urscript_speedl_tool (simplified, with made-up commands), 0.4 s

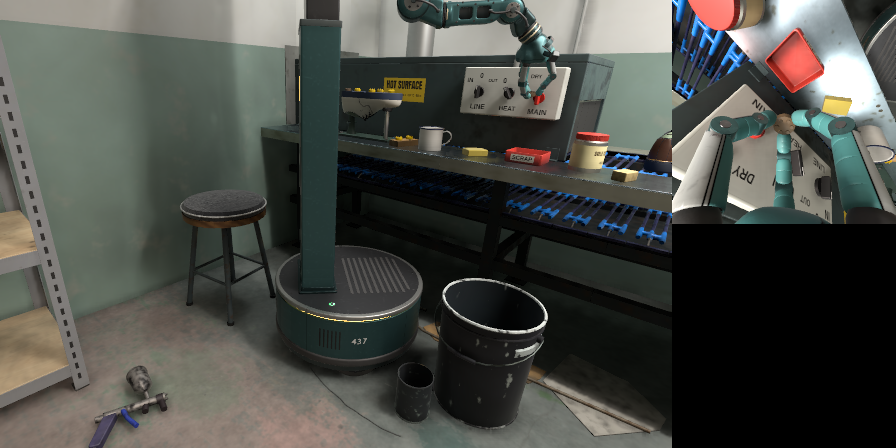R 592 18 1220, 24 94 26, -91 12 40, 22, tips 0 -19 152, 17 10 152, -17 10 151. Base. Camera 910, 1 35 94, 100 -3 0

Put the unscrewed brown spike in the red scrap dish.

speedl(in_tool([-0.002, -0.012, 0.008, 0.00, -0.02, 0.01]), a=5)
rq_move(242)
set_thumb([0.000, 0.000, 0.000])
set_index([0.000, 0.000, 0.000])
set_middle([0.000, 0.000, 0.000])
set_base([0.000, 0.000, 0.000])
